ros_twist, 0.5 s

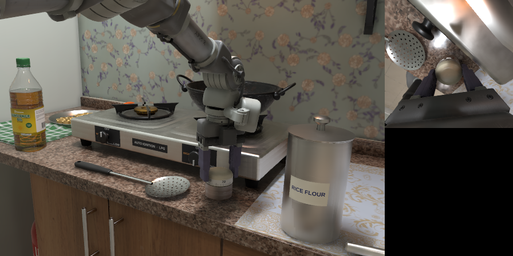R 684 39 895, 1 0 -100, 78 -62 0, 61. Camera 16 -292 1201, 83 50 -26, 52 -85 2

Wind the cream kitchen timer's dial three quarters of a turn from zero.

twist: {linear: {x: -0.003, y: 0.001, z: 0.027}, angular: {x: 0.00, y: 0.00, z: 0.01}}
gripper: {position: 0.072}
